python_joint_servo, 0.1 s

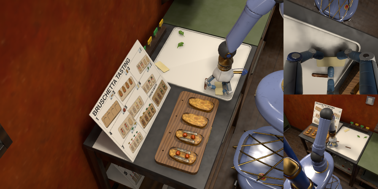R joints 2 27 14 134 -18 21 -54, 383 56 8, 0 0 -100, 17 99 0, 40, tips 0 -27 132, 23 12 131, -27 16 133. Torso joints 505. Base. Camera 186 1116 1309, 31 -54 -78, -90 -43 -7
arm.servo_j([0.043, 0.472, 0.240, 2.332, -0.312, 0.364, -0.937])
arm.gripper.move(0.040)
arm.move_thumb(0.000, -0.027, 0.132)
arm.move_index(0.023, 0.012, 0.131)
arm.move_middle(-0.027, 0.016, 0.133)
torso.move(0.505)
base.move(0.000, 0.000, 0.000)

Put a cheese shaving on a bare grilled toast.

arm.servo_j([0.064, 0.438, 0.264, 2.331, -0.292, 0.400, -0.955])
arm.gripper.move(0.024)
arm.move_thumb(0.000, -0.024, 0.131)
arm.move_index(0.018, 0.012, 0.130)
arm.move_middle(-0.017, 0.009, 0.129)
